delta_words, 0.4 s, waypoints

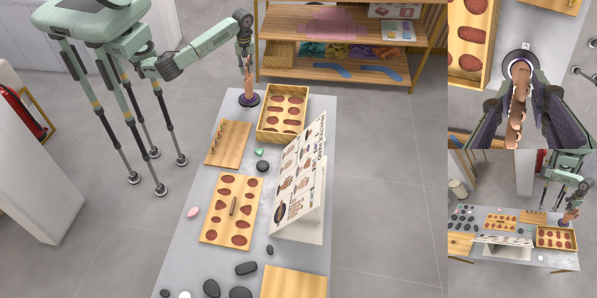R 17 901 1266, 1 100 0, -100 1 4, 24. Base. Camera 1125, -7 75 65, 100 10 0

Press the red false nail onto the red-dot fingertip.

R up 29 B500500500
